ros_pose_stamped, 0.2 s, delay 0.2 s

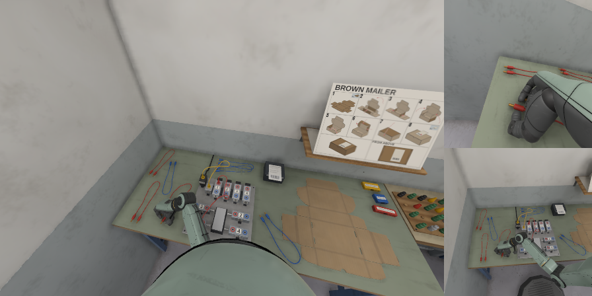R 389 361 -1, -31 16 -94, 45 89 0, 14, tips 22 33 129, 23 79 130, 8 52 89, -14 48 80. Base. Head 7 46. Camera 110 9 893, 69 8 -72, 11 -99 0
pose: {position: {x: 0.3894, y: 0.3612, z: -0.0010}, orientation: {x: -0.227, y: -0.958, z: -0.042, w: 0.170}}
gripper: {position: 0.0135}
thumb: {thumb_x: 0.0223, thumb_y: 0.0330, thumb_z: 0.1287}
index: {index_x: 0.0232, index_y: 0.0789, index_z: 0.1303}
middle: {middle_x: 0.0083, middle_y: 0.0524, middle_z: 0.0893}
ring: {ring_x: -0.0135, ring_y: 0.0481, ring_z: 0.0796}
base: {forward: 0.0000, left: 0.0000, turn_left: 0.000}
head: {pan: 0.115, tilt: 0.801}

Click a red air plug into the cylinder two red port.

pose: {position: {x: 0.3948, y: 0.3584, z: -0.0026}, orientation: {x: -0.228, y: -0.958, z: -0.041, w: 0.169}}
gripper: {position: 0.0134}
thumb: {thumb_x: 0.0222, thumb_y: 0.0327, thumb_z: 0.1283}
index: {index_x: 0.0227, index_y: 0.0794, index_z: 0.1303}
middle: {middle_x: 0.0083, middle_y: 0.0525, middle_z: 0.0888}
ring: {ring_x: -0.0135, ring_y: 0.0481, ring_z: 0.0797}
base: {forward: -0.0001, left: 0.0000, turn_left: 0.000}
